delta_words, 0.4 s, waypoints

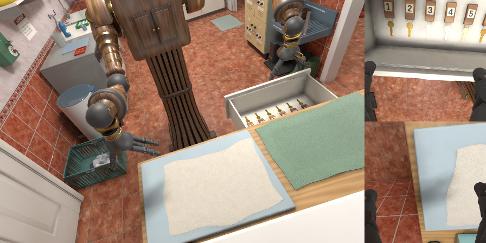R -325 581 408, 0 100 0, 98 0 22, 126, tips 0 -76 145, 23 102 129, 0 74 147, -23 102 129. L 384 678 878, 0 100 0, -98 0 -22, 126, tips 0 76 145, 23 -102 129, 0 -74 147, -23 -102 129. Camera 934, -17 71 68, 97 23 0

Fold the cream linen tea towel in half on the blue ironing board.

R right 16 down 12 near 7 tipnear 2 cw 10 tipright 4 close 22t500515500i500500500m500485499r500500500 L left 25 up 2 near 56 tipnear 12 cw 12 tipleft 5 close 23t500485500i500500500m500516499r500500500
